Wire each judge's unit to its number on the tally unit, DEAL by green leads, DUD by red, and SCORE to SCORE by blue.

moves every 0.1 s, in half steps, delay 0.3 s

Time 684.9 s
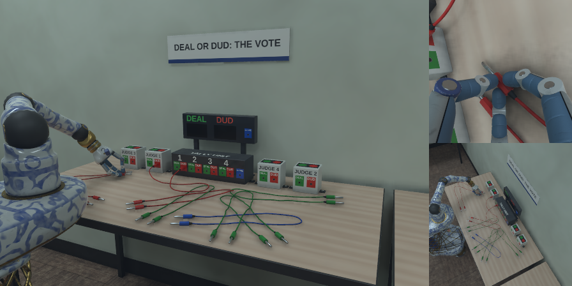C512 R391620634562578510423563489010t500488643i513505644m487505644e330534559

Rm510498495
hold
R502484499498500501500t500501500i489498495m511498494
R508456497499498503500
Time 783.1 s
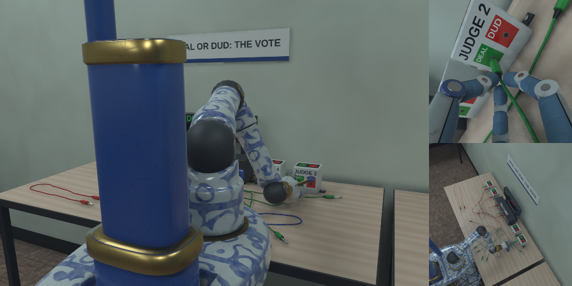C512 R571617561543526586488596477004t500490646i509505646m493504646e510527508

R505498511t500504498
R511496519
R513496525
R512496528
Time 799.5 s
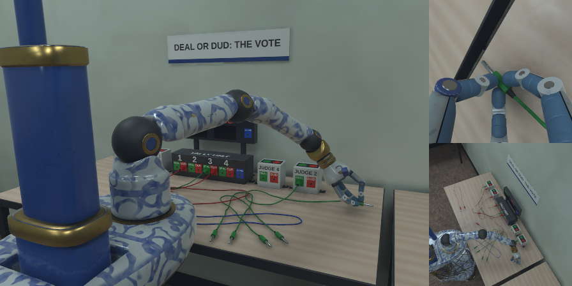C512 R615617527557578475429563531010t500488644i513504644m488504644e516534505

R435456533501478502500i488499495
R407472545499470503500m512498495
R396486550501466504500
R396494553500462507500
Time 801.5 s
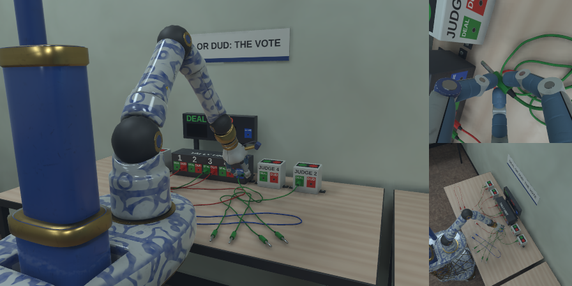C512 R520606576531583546454555430010t500488644i513505644m488505644e470489508

R397502552531478488500t500499500e369546535
R397502552537490487500e354562528
R397500552539500485500
R398500554525508490500t500504498i491497496m509496496
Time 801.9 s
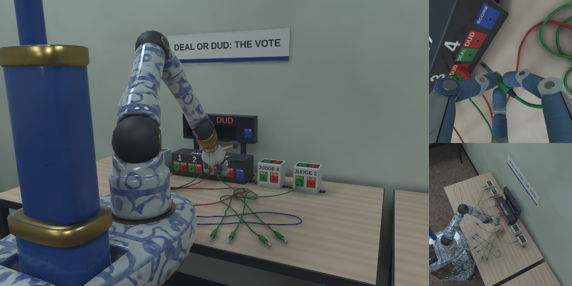C512 R497607587522574564476568430010t500487644i513505644m488505644e449494514

R396500557502516499500
R401506561483520507500i491498496
R412518566476518512500i490499496
R444530566480512509500t500501500i490500496m510496495
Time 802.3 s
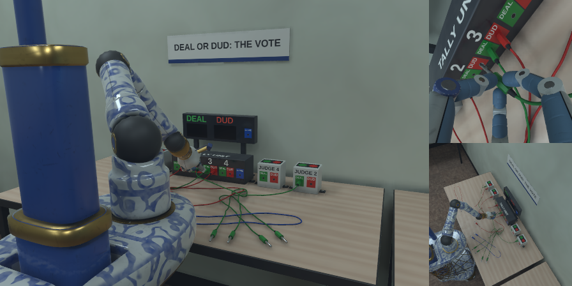C512 R475606599529561574478579443009t500489643i513503644m488505644e422506514

R486540556489506505500
R510534539
hold
R504502502
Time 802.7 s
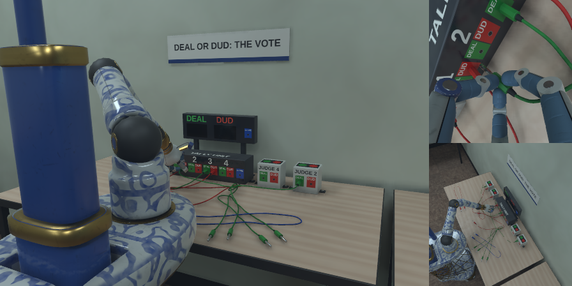C512 R463613612531573561468569435009t500489643i513503644m488505644e422513518

Ri489501495
hold
Rm510496494
R500498500i489501496m511496494
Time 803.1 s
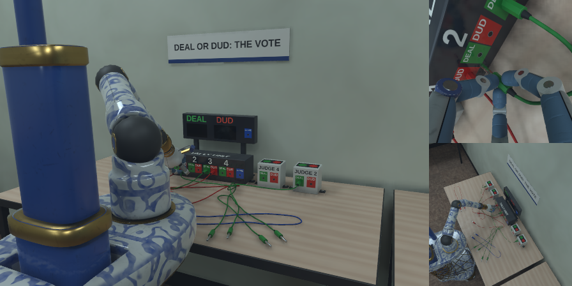C512 R464615614531573561467569435009t500489643i513503644m488505644e424515519

R500498500500502500500
R505500504498510494500
R508502509495518486500
R504500509495516486500
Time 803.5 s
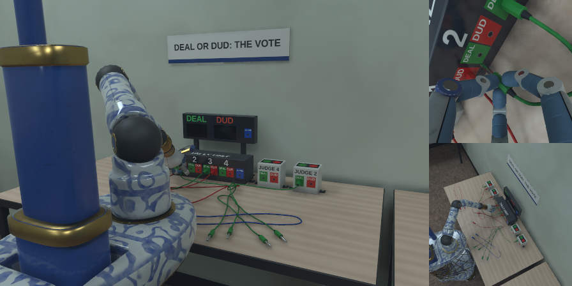C512 R464615614531573561467569435009t500489643i513504644m488505644e424515519

R501498504496506488500i489501495
R499498503498502490500
R501500504496500491500i488501495m511497494
R501500509
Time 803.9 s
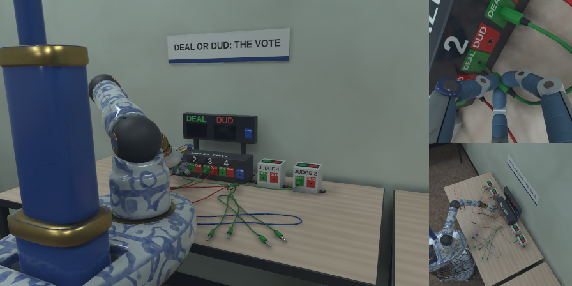C512 R465615616542571556466569436009t500489643i513504644m488505644e418521519

R508500511
R506500513t500499500i489502496m512496494
R505498511
hold
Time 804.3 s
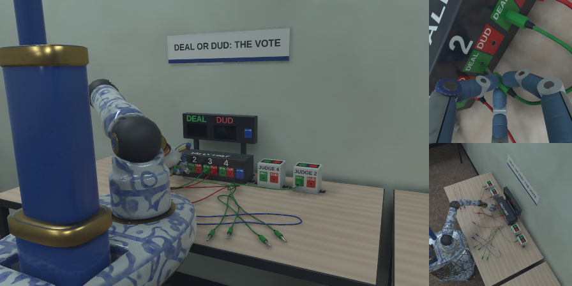C512 R466615617546570554470570435009t500489643i512504644m488506644e416525519

Rt500502499i491498496m509496495
hold
hold
hold
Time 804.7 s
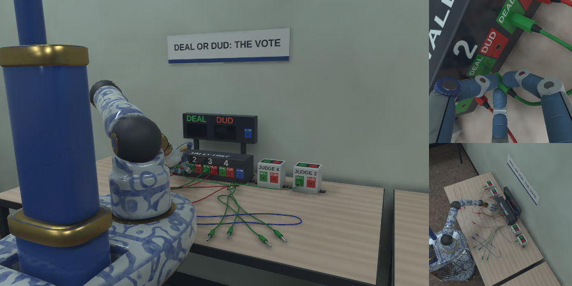C512 R467615619546570554470570435010t500489643i512504644m488506644e418526520

R504500502507500514500t500503498i489497494m512495493
R507500503514500527500t500506496i484495491m516492490
R508500502516500533500t500508496i482493490m518491489
R507500503515500529500
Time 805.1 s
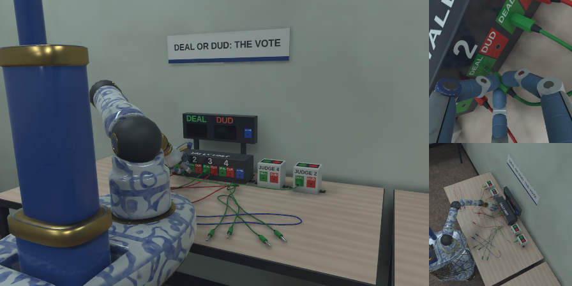C512 R467615619543571556467570436008t500490642i512504644m488505644e419524521

R503498505505500507500
R500498507490500482500
R497500509484500470500
R498500511485500471500e453556496
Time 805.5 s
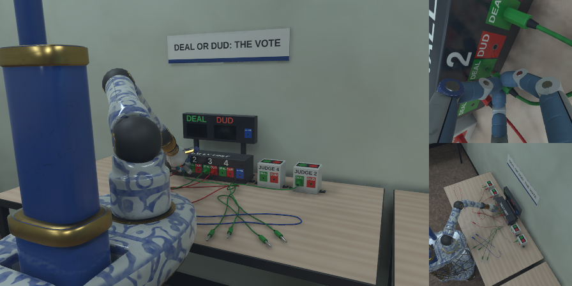C512 R468615619532572562456569442003t500494640i512502643m490504643e427518522

R500500507497500492500e487522502
R504500502509500516500e523480506
R506498501509498516500
hold
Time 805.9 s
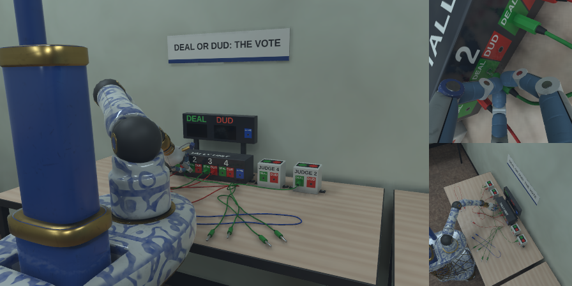C512 R468615621543571556466570437003t500495640i512502643m490504643e421525522

R499500503501500502500i483496490m516493490
hold
Rt500503499i487496493m513495493
Rt500501500i495499498m504498498
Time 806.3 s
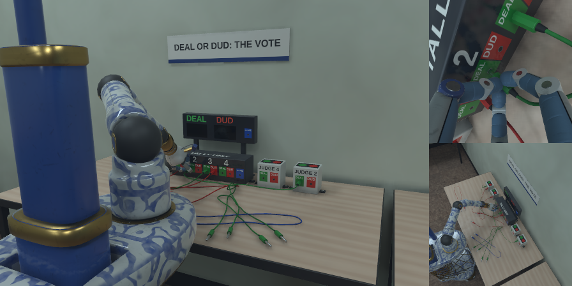C512 R468615621537572558462569439003t500495640i512501643m490504643e424522522

R500498500t500499500i501500500m499500500
R499498498t500498500i501501500m499501500
R499502496502500499500t500498500i502501500m498501500
R495506489513498491500t500498500i502501500m498502500
R491510484524494486500t500498500i502501500
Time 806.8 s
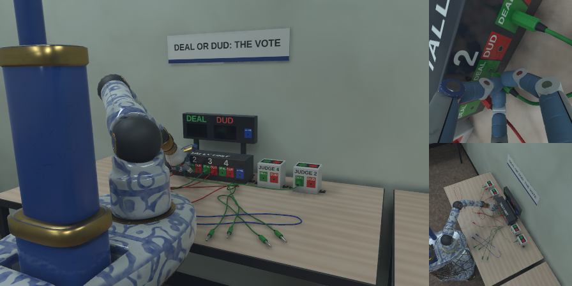C512 R468615621537572559461569439004t500494641i512502644m489504644e424522522

R489510481529494482500i501501500
R490510478532494483500
R490508478533494482500
R491508480532494480500t500490505i501506503m498503503
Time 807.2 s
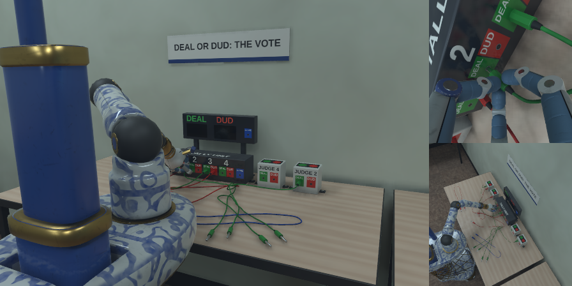C512 R467616619539564566466576445009t500491641i515502644m487505644e416526519

R491506484532494480500t500495504i495503500m503500500
R493506486532494483500t500498502i494501499m505499499
R494502492522496490500t500498502i501503501m499502501
Ri504504502
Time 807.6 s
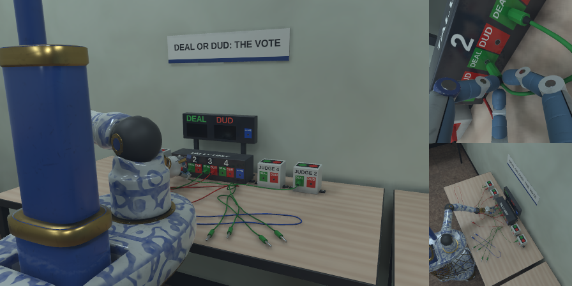C512 R465617615543539581481592465015t500486644i515505645m486507645e396554506

Ri505504503
R502502499501500497500t500502500i500501501m500500501
Rt500505500i496498501m503498501
R500500500t500505500i495497500
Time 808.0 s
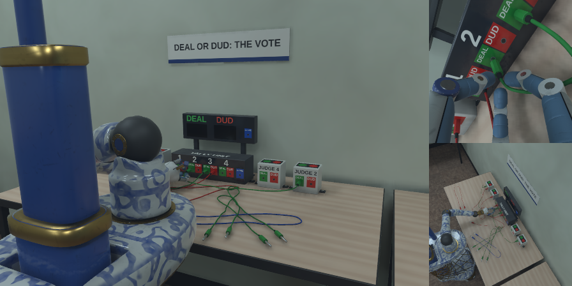C512 R465617614543526586487596477018t500483646i515508646m486508646e393566501

Rt500505500i495497500m504497500
Rt500503498i494497497m505497497
Rt500514492i481489487m519489488
Rt500503499i495497497m504498498
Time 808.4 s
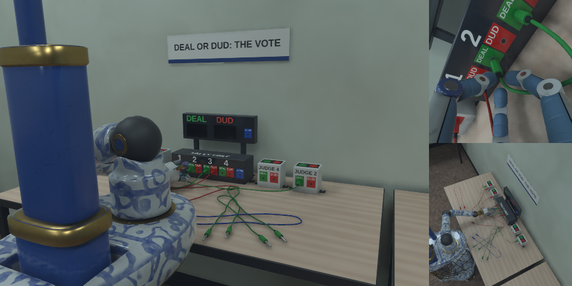C512 R465617613544526586488597477013t500487647i513507647m487508647e393567500

Rt500512494i483491489m514492491
Rt500522486i471484476m526485478
Rt500526481i466481467m531482470
R500500500t500524483i468482471m529483474
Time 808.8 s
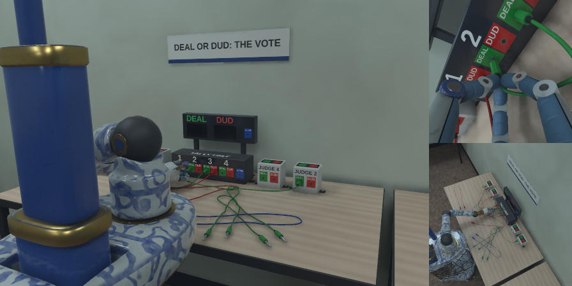C512 R465617614544526586488597477002t500491645i509505646m493504644e393567500

R506498508t500522485i470483474m527484476
R513496518t500521486i471484476m526485478
R513496522t500519488i473485479m524486481
R514496524t500515491i478487484m520489486
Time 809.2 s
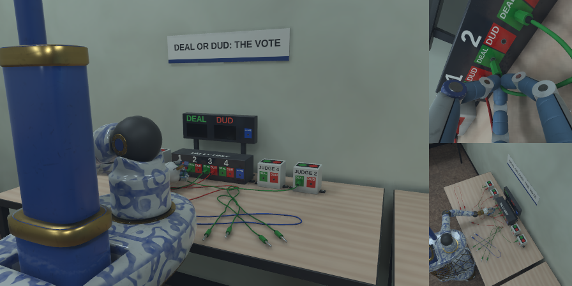C512 R465617614544526586488597477000t500492644i508504645m494503644e394568501

R515498526t500511494i482490488m515491490
R514498524t500508496i487493492m510494494
R511498519t500503499i492496496m505497498
Rt500501500i494497498m502498500
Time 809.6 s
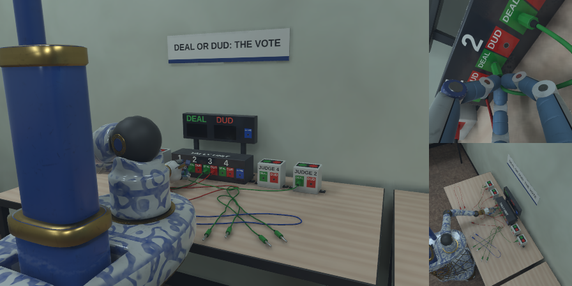C512 R467617617544526586488597477000t500492644i508504645m494504644e396567504

Rm502498500
hold
R507498514
R503500508
R498500501
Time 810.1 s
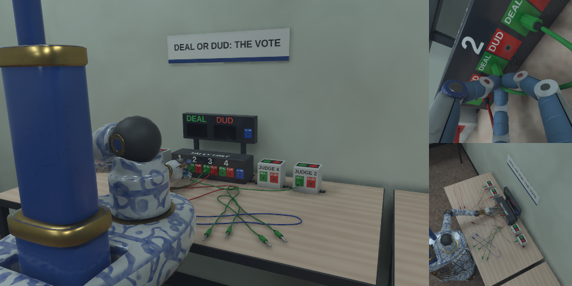C512 R467617618543526586488597477001t500492645i509505645m494504643e397567504

R496500498t500498500i497499499m499500501
R496500498t500492501i504503501m493504502
R498498497t500488501i508505501m489506502
R495494493i509505501m489506502
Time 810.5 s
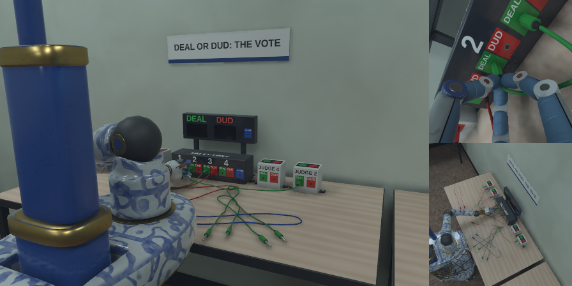C512 R467617617544526586488597477002t500491645i509505645m494504644e396567503

R491478480t500494501i508505501
R484458467498504501500i506504501
R483450461495526503500i503502500
R483456461490552507500i499500500
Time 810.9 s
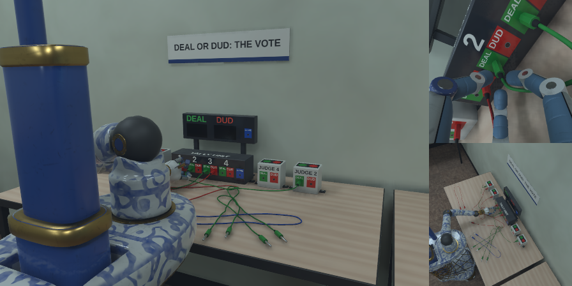C512 R465615615543526586488597477024t500480646i517510646m483510646e394565502

R481468459486568515500
R483478458482576520500i498499500
R489486459483578524500
R494492460485580530500e547466567
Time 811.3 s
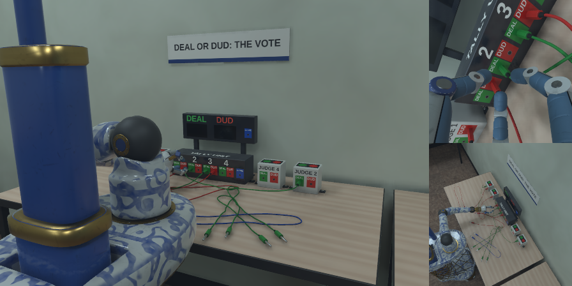C512 R462606606566535567475594476027t500479647i519511647m482511647e387563494

R500496461488580535500e567458585
R501496463492580537500e582452587
R502496464496578537500e594452586
R502498464502578538500e598456578
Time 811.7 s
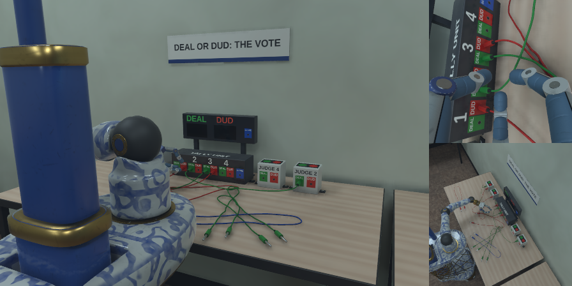C512 R461605596581556518445583490026t500479647i518511647m482511647e395557506

R504498463507580534500e594464559
R504498461511582529500e582468548
R504500461512584524500e573476535
R504502461513586518500
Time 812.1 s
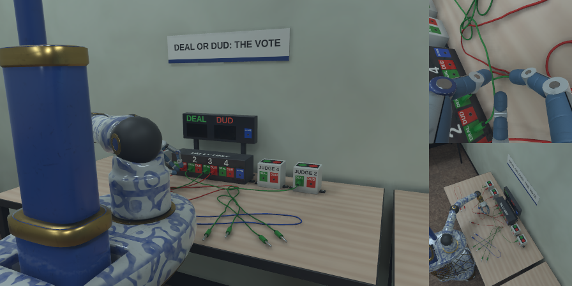C512 R460605587561576477430565528026t500479647i518511647m482511647e414548521

R503502459508586511500
R502502457505586507500
R503502459499586503500e542480515
R503502459494586502500e550464512
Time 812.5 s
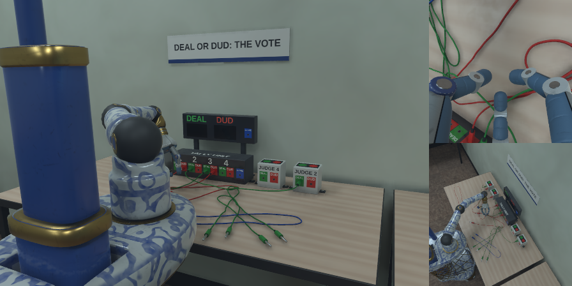C512 R460605578529585456454553571026t500479647i518511647m482511647e426543526

R504502456488586501500e555456513
R504502456487584502500e551452506
R502502454486582505500e544448501
R503502452487582506500e535444495
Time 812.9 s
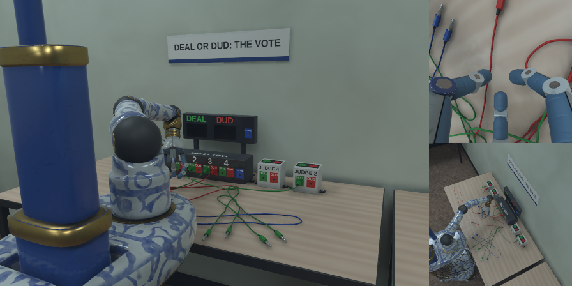C512 R459606568496583444506556583026t500479647i518511647m482511647e435536529

R502502447492582506500e518444490
R498504445495582506500e504444485
R495510447498578501500e490448482
R489520452501570497500e483456483
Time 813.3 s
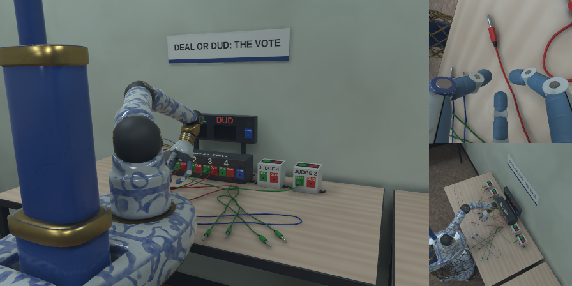C512 R459606558459577451549564560026t500479647i518511647m482511647e442524528

R479530463501546497500e479476488
R477536477501522497500e479498495
R486526490501508497500
hold
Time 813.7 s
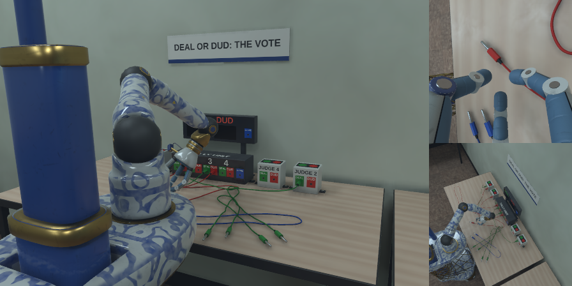C512 R455610549441577477571564529026t500479647i518511647m482511647e439515525

R500500500500500500500
hold
R496502498
R475516488500498500500
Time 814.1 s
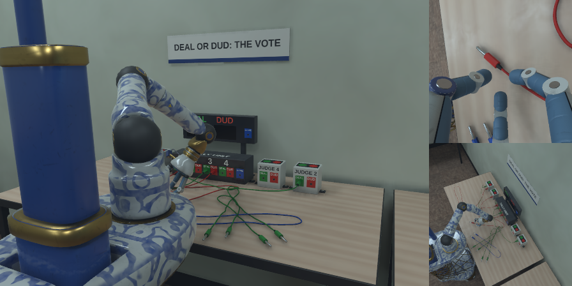C512 R454614548441578479573563526026t500479647i518511647m482511647e438516524

R455530480500496500500
R450534477500496500500
R455534478
R468528486500498500500e476514497
R483520493
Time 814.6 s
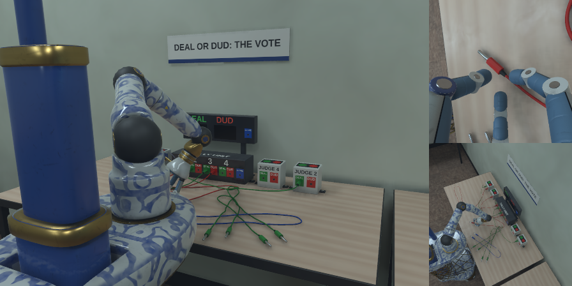C512 R447618545441578478573563527026t500479647i518511647m482511647e433517523

R493512497
R496510498t500503500i499501502m501502502
R497510500t500503499i499502501m501502501
R497510500t500506498i495500499m505500499
